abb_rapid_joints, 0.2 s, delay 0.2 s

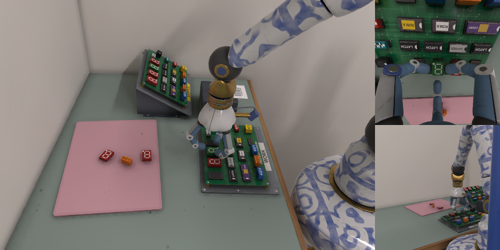R joints 4 18 -13 120 6 42 -83, 429 -103 38, 1 0 -100, 47 88 0, 35, tips 0 -25 133, 22 13 132, -23 13 132. Torso joints 483. Base. Camera 534 484 594, -5 -78 -63, -100 1 6
MoveAbsJ [4.2,17.8,-13.0,120.1,5.9,42.2,-83.1], vmax, fine, tool0;
g_MoveTo 35.3;
Set_thumb [0.0,-25.2,132.5];
Set_index [21.6,13.3,132.1];
Set_middle [-22.8,13.2,132.4];
Set_torso [483.3];
Set_base [0.0,0.0,0.0];

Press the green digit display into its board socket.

MoveAbsJ [3.8,17.7,-13.2,120.3,5.2,42.6,-82.4], vmax, fine, tool0;
g_MoveTo 16.7;
Set_thumb [0.0,-13.2,132.5];
Set_index [12.7,7.3,132.1];
Set_middle [-13.8,8.2,132.4];
Set_base [0.0,0.2,0.0];
